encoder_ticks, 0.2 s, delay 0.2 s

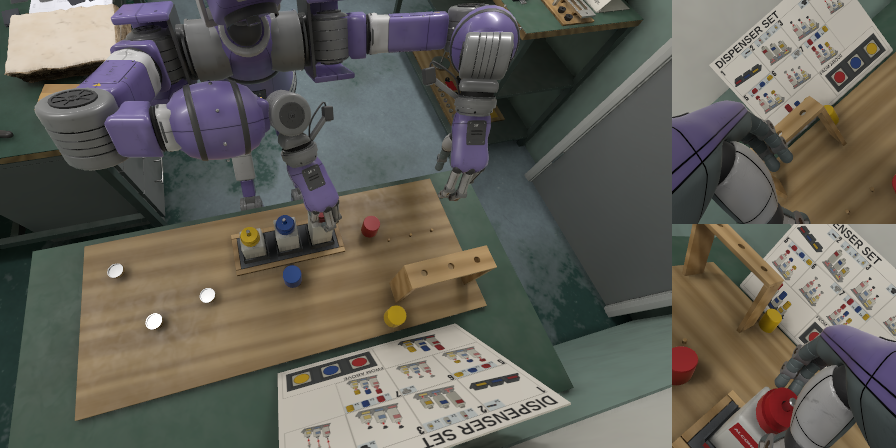R joints 143 16 -94 113 72 -79 85, 466 78 159, -1 -1 -100, 96 27 -1, 47, tips 15 16 124, 24 78 126, 6 77 126, -10 40 65. L joints 151 78 -91 111 91 -79 24, 492 322 240, 0 -1 -100, -98 19 0, 50, tips 15 -14 124, 24 -79 125, 6 -79 125, -10 -40 66. Torso joints 345. Base. Camera 767 -14 766, -39 17 -90, 26 96 7
3676,2233,973,3335,2873,1152,3011,47,15,16,124,24,78,126,6,77,126,-10,40,65,3768,2931,1011,3310,3084,1152,2322,50,15,-14,124,24,-79,125,6,-79,125,-10,-40,66,345,0,0,2048

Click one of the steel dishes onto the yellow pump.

3575,2343,1043,3267,3076,1381,2284,46,15,16,124,23,78,126,6,77,126,-10,40,66,3767,2931,1010,3310,3084,1152,2322,50,16,-14,124,24,-79,125,6,-79,125,-10,-40,66,346,0,0,2048
